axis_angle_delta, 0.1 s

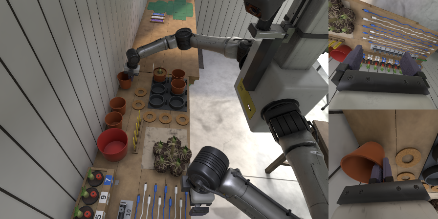R 661 -403 87, 13 -1 -99, -99 9 -13, 6. L 386 428 376, 0 0 -100, 0 100 0, 94. Base. Camera 512 605 956, -6 -65 -76, -100 2 6

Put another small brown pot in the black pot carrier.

right position: 0.0 0.0 1.0; rotation: -0.65 0.72 0.25 0.1; gripper: 0.5
left position: 0.0 0.0 0.0
base: 0.0 0.0 0.0
